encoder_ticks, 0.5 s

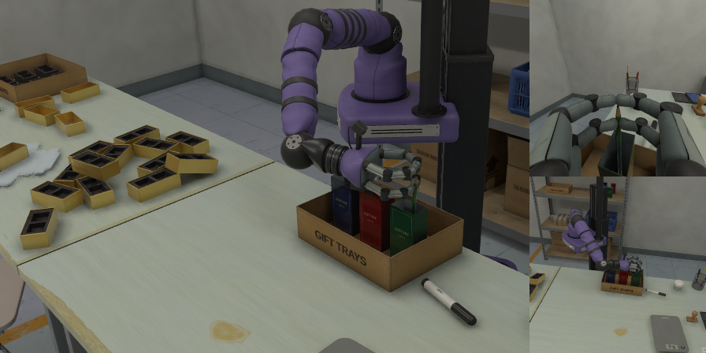R joints -60 70 29 64 70 66 -38, 11 714 183, -90 43 -6, 43 90 0, 0, tips 18 -8 130, 18 5 130, -18 9 130, -18 -8 130. Torso joints 469. Camera 113 1872 763, 14 -89 -44, -99 -12 -8
1370,2841,2376,2775,2847,2797,1616,0,18,-8,130,18,5,130,-18,9,130,-18,-8,130,469

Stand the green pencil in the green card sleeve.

1369,2854,2375,2770,2844,2797,1608,0,18,-11,131,18,7,131,-18,10,131,-18,-9,131,469
